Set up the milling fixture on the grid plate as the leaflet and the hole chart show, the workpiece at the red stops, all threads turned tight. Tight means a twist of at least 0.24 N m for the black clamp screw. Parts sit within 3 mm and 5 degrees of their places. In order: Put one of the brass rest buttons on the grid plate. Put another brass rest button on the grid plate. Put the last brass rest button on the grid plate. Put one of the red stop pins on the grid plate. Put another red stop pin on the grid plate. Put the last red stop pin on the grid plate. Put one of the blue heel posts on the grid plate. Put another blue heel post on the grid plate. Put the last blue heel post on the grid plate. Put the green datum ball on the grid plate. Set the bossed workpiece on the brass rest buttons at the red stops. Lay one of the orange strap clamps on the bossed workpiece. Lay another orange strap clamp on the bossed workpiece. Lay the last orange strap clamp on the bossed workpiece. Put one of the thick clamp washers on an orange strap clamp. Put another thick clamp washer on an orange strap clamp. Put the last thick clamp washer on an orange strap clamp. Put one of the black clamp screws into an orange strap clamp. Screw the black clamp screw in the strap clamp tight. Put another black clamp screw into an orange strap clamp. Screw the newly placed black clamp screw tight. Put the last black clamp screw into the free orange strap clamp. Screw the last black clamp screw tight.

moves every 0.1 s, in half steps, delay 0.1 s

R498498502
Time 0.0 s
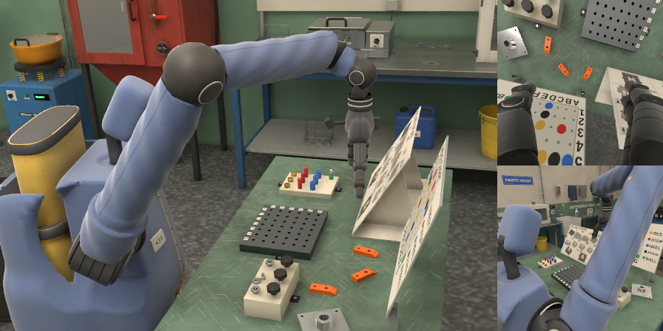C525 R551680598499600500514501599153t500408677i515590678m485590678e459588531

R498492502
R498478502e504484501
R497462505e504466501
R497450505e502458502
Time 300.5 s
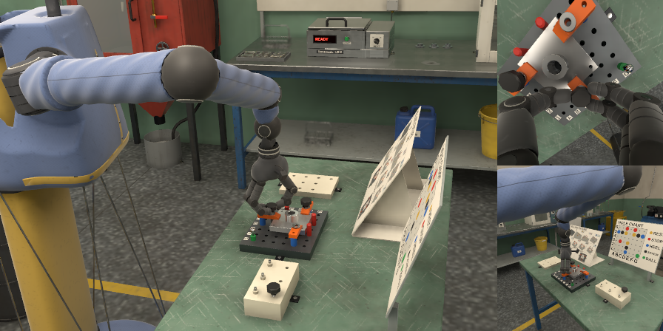C525 R495727642500600500406500466022t500476658i515521660m485521660e455594554

R498498500500596498500
R498498500500596500500e496522488
R498498498502598500500
R498498500500598500500e496522488
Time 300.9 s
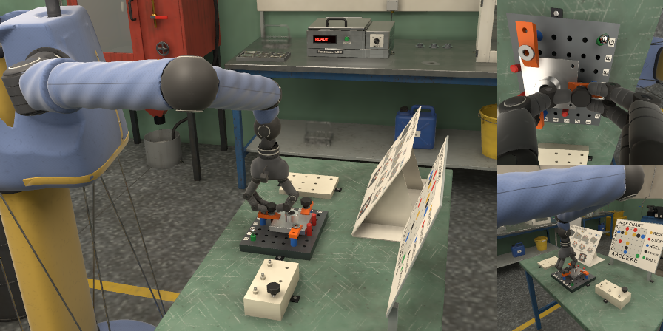C525 R495727642500600500408500538022t500477658i515521659m485521660e454599552

R498498500500598500500
R496498501500598500500
R496498501500594500500e497518492
R496498501500592500500
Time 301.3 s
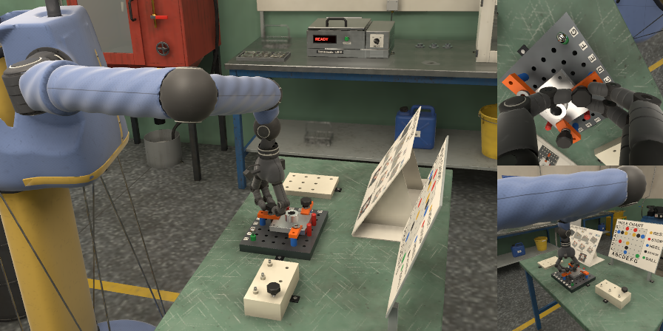C525 R495727642500600500458500591022t500477658i515521659m485521660e453604550

R496498501500592500500t500505498m500495498
R496498501500594500500e497522492
R496498501500594500500
R496498503500592500500e497518494
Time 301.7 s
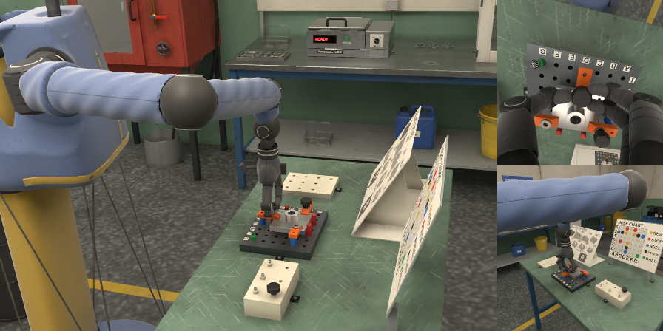C525 R494727642500600500527500596022t500477658i515521660m485521660e453607549

R496498503500592500500
R498498502500594500500
R498498502500592500500e497516492
R496498503500594500500
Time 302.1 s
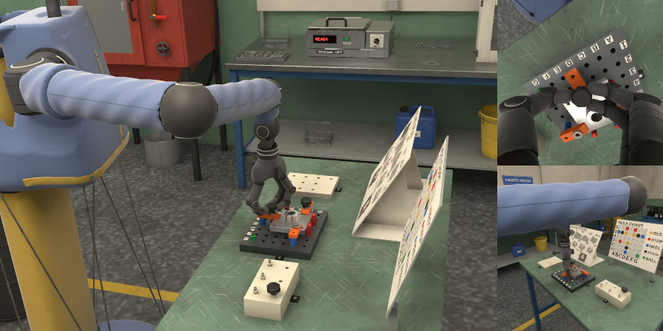C525 R494727642500600500583500556022t500477658i515521660m485521660e453611548

R498498502500592500500
R498498502500590500500t500504499e497518494
R498498502500560500500t500502499i500498499m500498499e500498500
Rt500499500i500501500m500501500e500484500
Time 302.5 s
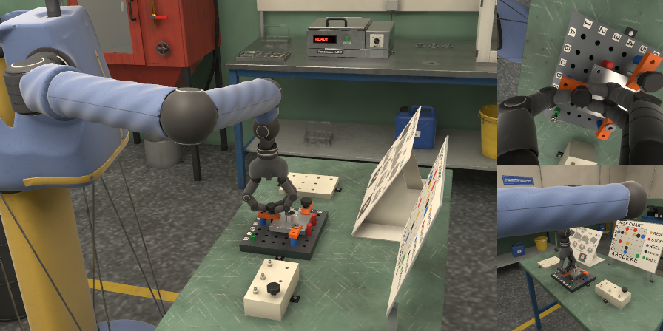C525 R494727643500600500600500493022t500477658i515521659m485521660e452614547

R498498500500492500500t500498500i500502500m500502500
R496498501500472500500t500497500i500504500m500504500
R498496500500446500500
R498496500500420500500i500502500e498484498
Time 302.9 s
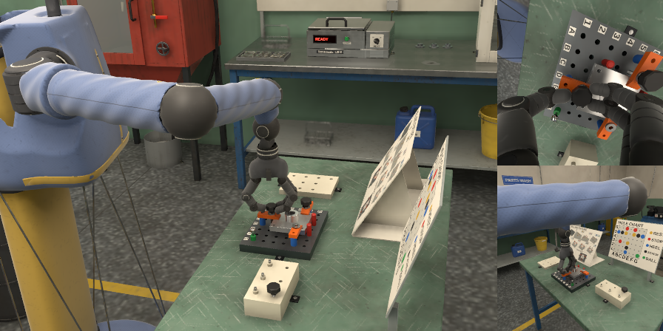C525 R494727642500600500600500503028t500474659i515524660m485524660e453612548

R498496502500406500500
R498498502500404500500m500501500
R500496502500406500500e501482504
R500496500500406498500
